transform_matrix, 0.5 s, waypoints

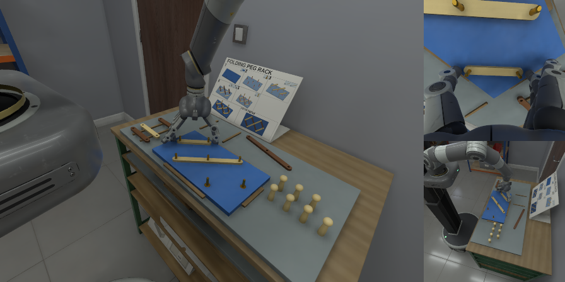R 574 119 59, -3 0 -100, -59 80 2, 141, tips 0 -84 176, 30 108 170, 0 80 179, -30 97 175. Base. Camera 67 -306 493, 69 46 -56, 59 -80 6
matrix: -0.804 -0.594 -0.025 0.574 -0.594 0.805 0.002 0.119 0.019 0.017 -1.000 0.059; gripper: 0.141; thumb: 0.000 -0.084 0.176; index: 0.030 0.108 0.170; middle: 0.000 0.080 0.179; ring: -0.030 0.097 0.175
base: 0.000 0.000 0.000

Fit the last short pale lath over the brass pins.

matrix: -0.804 -0.594 -0.025 0.573 -0.594 0.804 0.002 0.119 0.019 0.017 -1.000 0.081; gripper: 0.145; thumb: 0.000 -0.085 0.176; index: 0.030 0.124 0.158; middle: 0.000 0.083 0.179; ring: -0.030 0.124 0.157
base: 0.000 0.000 -0.001
